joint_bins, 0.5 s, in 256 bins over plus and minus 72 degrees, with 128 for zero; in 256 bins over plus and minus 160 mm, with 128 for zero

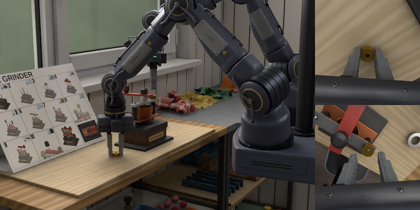R joints -55 48 -44 79 13 70 167, 491 -7 209, 0 0 -100, 47 -89 0, 33. L joints -22 54 -38 90 15 43 112, 521 224 28, 0 0 -100, -81 -58 0, 22. Torso joints 507. Base. Camera -208 1578 520, 39 -90 -22, -92 -40 0

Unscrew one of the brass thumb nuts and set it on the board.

128 128 128 128 128 128 128 77 128 128 128 128 128 128 128 84 128 128 128 128
